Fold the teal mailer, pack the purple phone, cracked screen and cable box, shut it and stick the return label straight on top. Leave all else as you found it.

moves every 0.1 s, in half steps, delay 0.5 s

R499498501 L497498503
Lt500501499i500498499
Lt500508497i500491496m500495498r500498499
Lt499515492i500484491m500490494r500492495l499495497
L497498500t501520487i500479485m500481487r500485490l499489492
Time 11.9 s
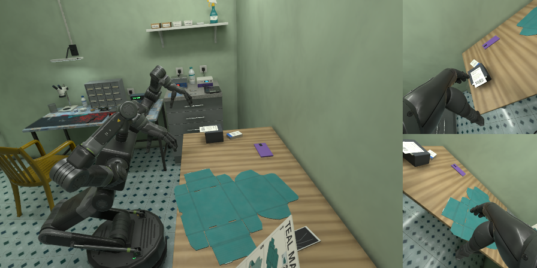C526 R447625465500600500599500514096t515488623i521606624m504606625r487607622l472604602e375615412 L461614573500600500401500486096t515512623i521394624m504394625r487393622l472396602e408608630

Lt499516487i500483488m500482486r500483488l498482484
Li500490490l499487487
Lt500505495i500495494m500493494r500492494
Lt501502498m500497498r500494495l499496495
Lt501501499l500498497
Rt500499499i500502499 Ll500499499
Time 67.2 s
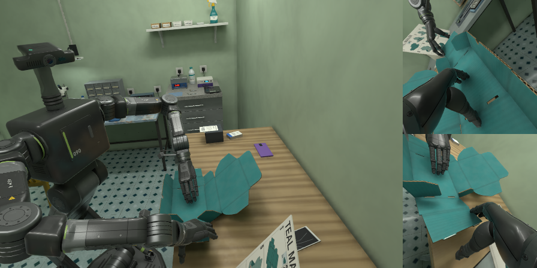C526 R483664372506600506568491573096t515488623i521605624m503608625r487607622l472603603e393597334 L473674451518598497497503600096t508512622i521393624m505389624r487393622l472396603e447603547

R496452521500490500500t500509500i500492500r500494500l500499500 L514426466497470514500t500490499i500509500m500512500r500512500
R491466538499482499500t500512500i500493500m500493500r500501500l500505499 L516424463497466517500t500491500i500510500m500512500r500512500l500504502e521472470
R488478555497472497500t500503500i500497500m500497500r500498500l500499500 L521426464497466517500t500490500i500510500m500512500r500513500l501509503e521470467
R486486567496466499500t500502500i500496500m500494500r500495500l500495501 L525428471496464513500t500494500i500511500m500511500r500506500l500511502e518468470
R481490574496464499500m500491500r500495500 L529432478494462509500t500497500i500509500m500505500r500505500l500508501
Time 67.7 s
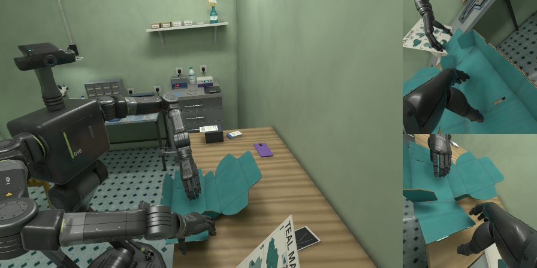C526 R484656373506600506567491573086t515499624i521595625m504606625r487594622l473591609e393592333 L476669450516599500490501600091t515504625i521398625m504398625r487398622l472400605e448601546

R480492575496464499500m500488500r500496500l500498500 L535436487496462504500t500498500i500503500m500504500r500503500l500505500
R480490575496464499500m500488500 L540440494497462500500t500495500i500502500l500503500
R480490572496464499500i500499500r500499500e532496531 L544444498497462497500t501477496i500511498m500507498
R480492572497464497500t501518498i500490500m500498500e529494531 L548446502497462497500t500500499i500501500m500501500
R480492575497464497500t500499500i500500501m500498500 L550448503497462497500t500505500i500499500
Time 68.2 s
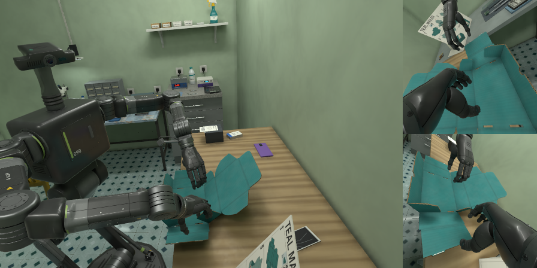C526 R482648383506600506553492585067t515512624i521584625m504602625r487586622l473587609e396589336 L480651441503600501463500593058t515489625i521415626m504416626r488417621l473412609e453594539

R480492575496464499500t500501500i500499500m500498500 L551450502497462497500
R480498570496464499500t499491501i500505500m500495500 L552456501499462496500
R483508561497466497500 L558460500499462496500
R487530548497474497500 L565468499499460496500
R492556528499486499500e519528527 L569476497499460496500
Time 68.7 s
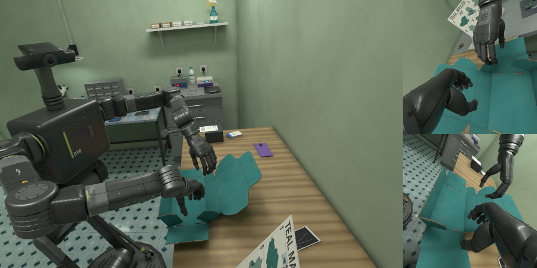C526 R478646402506600504524495597054t515515624i521580625m504587625r487583622l473585609e403588342 L491636439502600498434503575035t515474623i521426625m504423624r488420621l472418609e455588535

R493582513e509540517 L575484495500462494500e512488447
R496596501e504552515 L579490493500462494500e512488442
R497590500e502552516 L583492494500462494500
R497574500e500542514 L583496494500460494500
R497552500 L582496496500460494500
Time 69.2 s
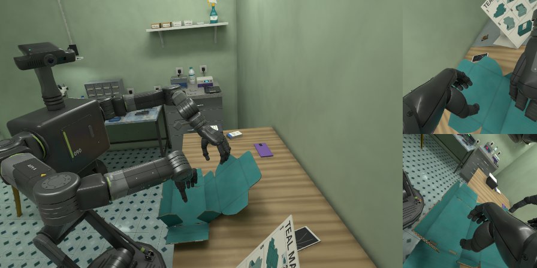C526 R474648418507600502495498600055t515512625i521582625m504583625r487583622l473585609e411591352 L506626439505600497413506549049t515485624i521421625m504421625r488420621l472418609e457584528

R497540500 L583494494498462493500
R497528500 L565496496500470494500
R497522497 L532498498
Rt500501500 L510500498500494497500
Rt500501500
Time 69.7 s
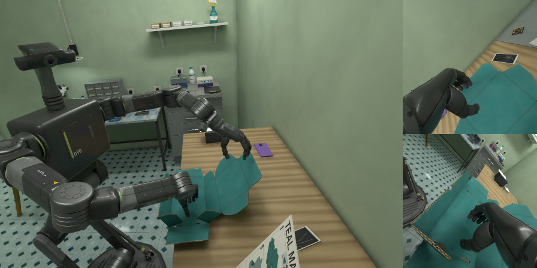C526 R473669420507600502492498600056t515512625i521582625m504582625r487583622l473585609e412601356 L527624438509600499402509517049t515485624i521421625m504421625r488420621l472418609e460582513

R497520497501500501500
hold
hold
Rt500502500i499499500 L499526499500502500500
L496550496
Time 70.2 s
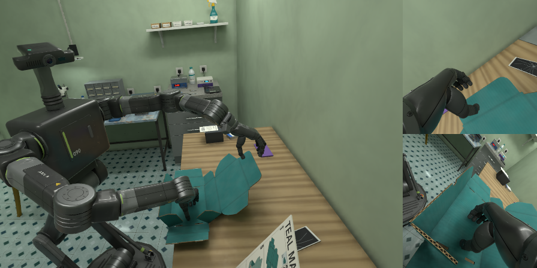C526 R474673420508600502493499600057t515511624i521583625m504582625r487583622l473585609e413604357 L540623438512599501401512496049t515485624i521421625m504421625r488420621l472418609e460582499

L486552495501504501500
L477532495500504503500
Rt500502501 L463502498e502496524
L450478497500502506500e499482530
L443462498499504507500e502474527
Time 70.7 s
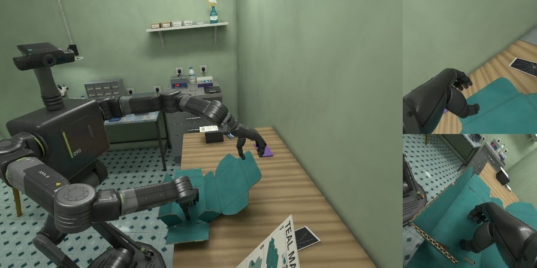C526 R474673420507600502493499600057t515511624i521583625m504582625r487583622l473585609e413604357 L540625437512599500401512496049t515485624i521421625m504421625r488420621l472418609e460583499

L442462497500504508500t500497500i500503500m500503500r500503500l500503500e498476528
L442462497500504508500t500491500i500501500m500509500r500508500l500501500e499478521
Rt499502500 L442466494502506510500t500495500m500506500r500507500e496478521
L443464495500508511500t501489498i500507499m500502499r500506500l500501500
Rt499503501i499498501 L443466495502508513500t502480495i500514498m500502498
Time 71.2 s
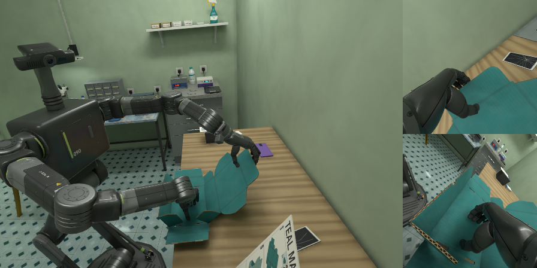C526 R474673420507600501493499600057t515511624i521583625m504582625r487583622l473585609e413604357 L533630436510599500401510499049t515485624i521421625m504421625r488420621l472418609e461585503

L445468497502508513500t503469490i500519496m500506498l500502500
L449472495502510513500t503470487i499517495m500508497l500503500
Rt500503500i500499500 L456482496500508511500t502478490i499514496m500509498
Rt500506499i500497499m500498500 L463488498500508511500t501485493i499515495m500510498r500506500l500503500
Rt501515498i500492499m500496499 L467490496500506511500t501487494i500516495m500508499r500508500l500503500
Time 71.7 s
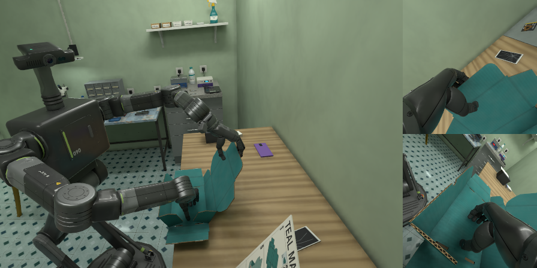C526 R474673420507600501493499600057t515511624i521583625m504582625r487583622l473585609e413603357 L518621435503600500400503503037t515478624i521423625m504428625r488427621l472419609e460579509

Rt502524496i500487498m500494499 L469492498502506510500t502486493i500519493m500507499r500509500
Rt501519497i500490499m500497499 L475494498502506510500t502483492i500520493m500507499r500507500l500503500
Rt500512499i500495500m500500501 L482498499502506510500t502482490l500503500
Rt500500501i500502501m500502501 Lt502480489i500521492m500507498r500504500
Rt500494501i500505501m500503500 Lt502479488i500522491m500508497r500503500l500503500
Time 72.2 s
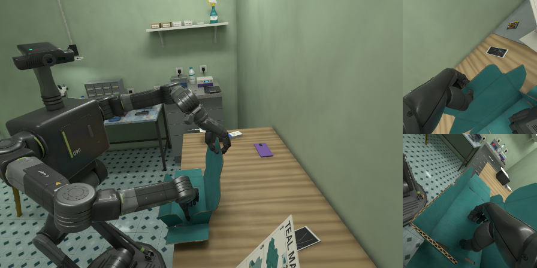C526 R474673420507600501493499600056t515511625i521582626m504582625r487583622l473585609e413603357 L505616435494600501401493510000t518450616i520438623m504438622r488430621l472423609e460577512

Rt500492502m500502500
Rt500491501i500506501m500502500 Lt501478487i498522491r500502500l500503500
Rt500490501i501507501
hold
Rt500489502i501507501m500501500 L500508500503500511500t502477487i501523490m501508497r500501500l501503500
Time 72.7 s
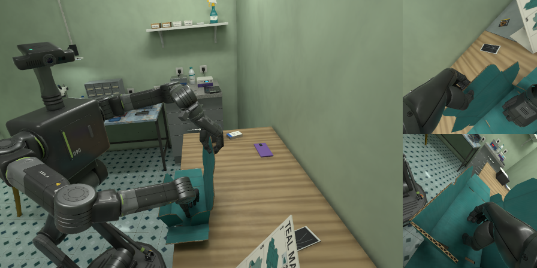C526 R474673420507600502493498600036t515525623i521574624m504578625r487583622l473585609e413604357 L500614434487599502402487515000t518451618i520439624m504441623r488441622l472428609e460576512

L501510501503500520500
Ri500508501 L500512500503500517500
L499512499502500510500t501476486r500501500l500502500
hold
Rt500489501
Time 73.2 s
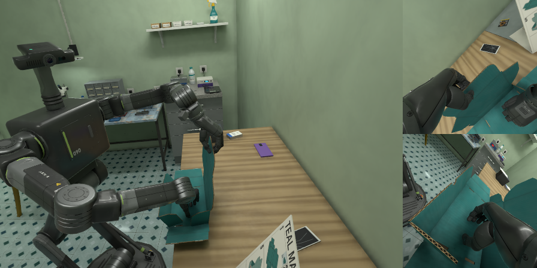C526 R474673420507600503493498600038t515524622i521574624m504581625r487583622l473585609e413604357 L500614434487599502402486515000t517451619i518440624m503442623r487444622l472431609e460576512

Ll500502500
Re496518499
Re490534499 Le500500500
Re486546500 Ll500502500
Re486550503
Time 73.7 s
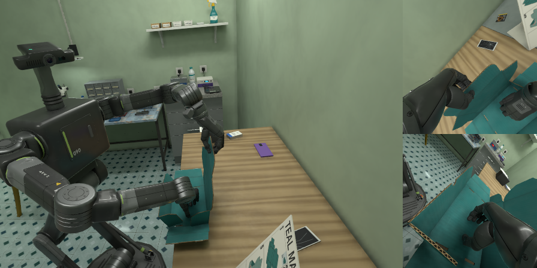C526 R474673421508600502493498600040t515523623i521576625m504582625r487583622l473585609e413604357 L500614435478597503404478515000t518452619i522440625m504442624r487444622l473435609e460576510

Re485552504
Re485552507 Lt500476485i498524490m501508496l500502500
R496520493
Re492524506
Lr501505498l500502500
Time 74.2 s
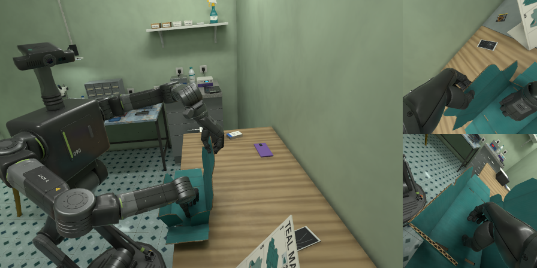C526 R474673421508600503492498600042t515522623i520576625m504582625r487583622l473585609e411608357 L500614435478597503404478514000t518452619i522440625m504442624r487444622l473438609e460575510

hold
Lm500509496r500503499l500502500
hold
R494514494 Li500524489r500502499l500502500
R491494494499502501500t500489502i501507501m500501500r500501500l500501500 L499510501
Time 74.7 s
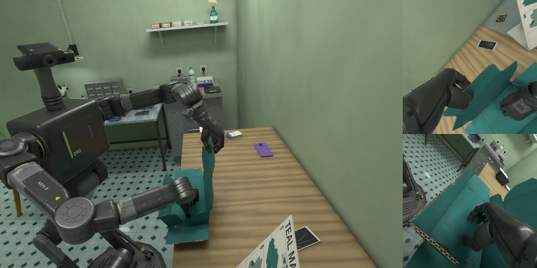C526 R474673421508600503493498600042t515522623i520576625m504582625r487583622l473585609e409616358 L500614434478597503404478515000t518452619i519440625m504442624r487444622l473440609e460575510

R489466495499504501500t501491502i501505501m500500501r500499500l500499500 L500508500r500501500l500502499
R487434496t501490501i500507500m500505500r500504500l500504500 L497506497
R484408496t500488500i500511500m500510500r500510500l500509498
R482400496t500484500i500516500m500515500r500515500l500512496 Lt499475484r500499500
R480404492500502500500t500499500i500501500m500501500r500501500l500501500e497452472
R483424480501508501500t500499500i500500499m500501500r500501500l500500501
R484444465501516501500t500495500i500504500m500505500r500505500l500503499 Lr501504498
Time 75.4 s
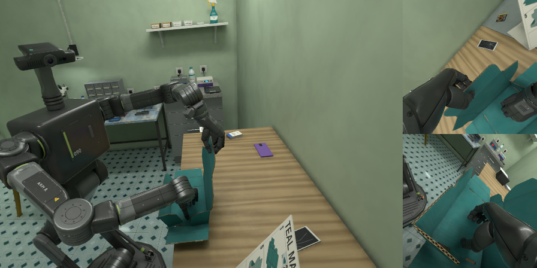C526 R473671420507600502494499600054t515513624i521582626m504582625r487583622l473585609e408616356 L501614435478597503404477514000t519452620i524440625m504443624r487445622l472444609e460575510

R486464448504526501500t500487499i500513499m500513500r500511500l499509496
R489478437504534501500t500484496i500516497m500517498r500516498l499515492
R488492429504536501500t500485494i500515494m500516495r500516495l500511493
R489496428504536501500t500490495i500510495
R487498427504536501500l500504497e443494453
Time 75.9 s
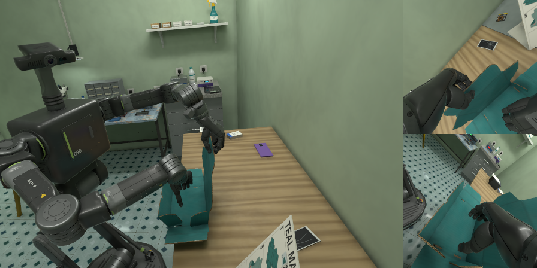C526 R469649418507600502497498600073t515503625i521591626m504591625r487592622l473593608e407605349 L500614435477597503404477514000t519452619i524440625m504443624r487444622l472444608e460575510

R487498427503536503500t502498499e444490457
R487498427503538503500e444490460
R489498428504536501500t502498499l499504497
R490498427504536501500t501499499 Li496525488m501508496
R489496428504536501500l499504497
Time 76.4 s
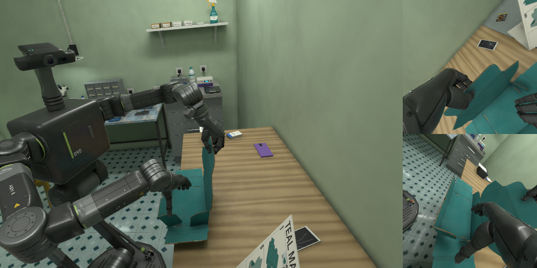C526 R466644403507600503524495597096t515482620i521612621m504613622r487613618l473606601e395604336 L500614434477597503404477514000t519453619i524440625m504443624r488446621l472444608e460575510

R489496428503538503500t498500500
R490500432501538501500t498497499i500503498m500503498r500503498l500504497
R492506439503536500500t497497499l500504497 Lt500475484i501524489r500502499
R491514446503536500500l500504497
R494524455504536499500
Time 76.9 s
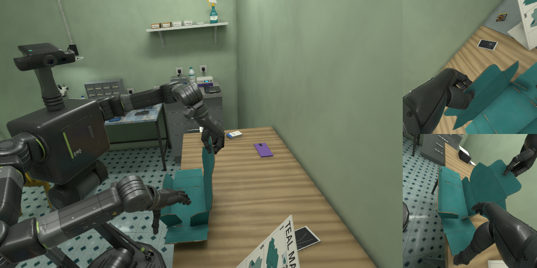C526 R463644384507600505553493584096t517479619i521614620m504614621r487615617l473609599e380602327 L500614434477597503404477514000t519452619i523440625m504443624r488445621l472444608e460575510

R497532463503536497500e467498491
R500540472501536496500
R501544479500534494500
R498552484501530496500t501500500 Li498525488r500501500
R498556490501522496500
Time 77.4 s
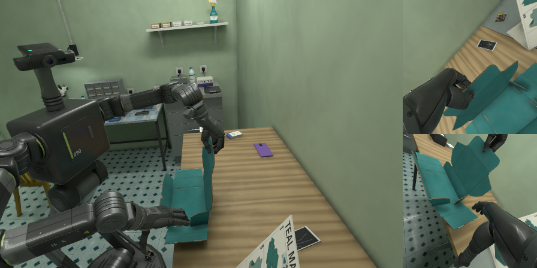C526 R461645367507600505578491562096t515477618i521616618m504617619r487618615l472613596e368601321 L500614434477597503404477515000t518452619i521440625m504443624r487445621l472444608e460575510

R499560496500512497500
R500558500
R500536503
R499512501500500500500
hold
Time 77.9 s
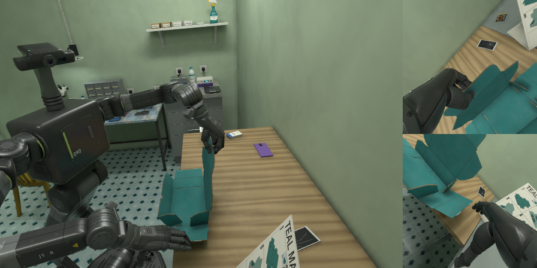C526 R461656360512599505592487536096t514476617i521617618m504617619r487618615l472614595e361603320 L500614434477597503404477515000t518452619i521440625m504443624r487445621l472444608e460575510

Lr500500501
hold
hold
Lr500497501
R499496504
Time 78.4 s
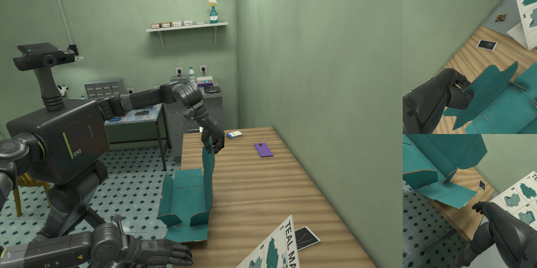C526 R461667359513599504594486531096t515476617i521617618m504617619r487618615l472614595e361607321 L500614434477597503404477515000t517452619i519440625m504443624r487445622l472444608e460575510

Lt500476486i501524489m501508497r500501499
Lr501504498
Lr501505497
hold
R500498503 Lt500475485m500508496r500503499
R497496517500502500500t500499499i500501499m500501499r500501499l500501499
R495492537503502500500
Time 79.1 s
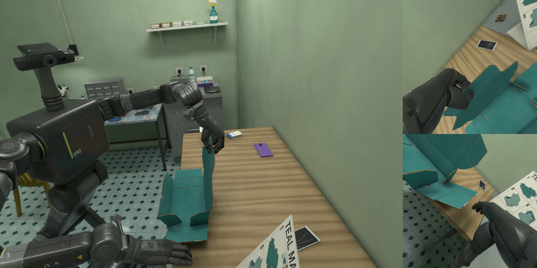C526 R461667359513599504594486531096t515476617i521617618m504617619r487618615l472614595e361607321 L500614434477597503404477515000t517452619i519440625m504442624r487442623l472444608e460575510

R492482551509504503500t499499499 Lt500475484i501524488r500501500
R492470551516508504500t500500499
R494464550520510505500t499498498i500502498m500502498r500502498l499503497
R494468550521510507500t501498498i501503498 Lm500508496r500499500
R498472554521508507500m500502499e514498503
R501478557520508505500
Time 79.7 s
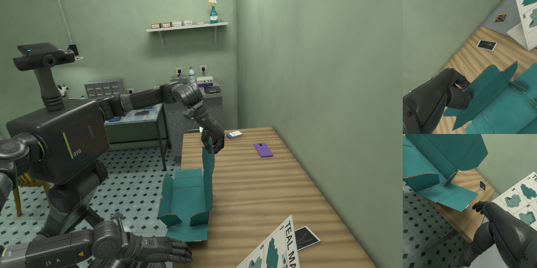C526 R461667362513599505594486530096t515476617i521617617m504618618r487618615l472614595e361608321 L500614434477597503404477515000t517452619i518440625m505442624r487445622l472444608e460575510

R502482555520512500500 Lt499475485i496524489r501505498
R499488555520514497500
R498496554517518491500 L490506502500500500500i496524488r500503499
R499502552514522483500r500501500l499503497 L482506502500500497500
R499506552512526479500 L475506500499502496500t499475484i496525488r500501500
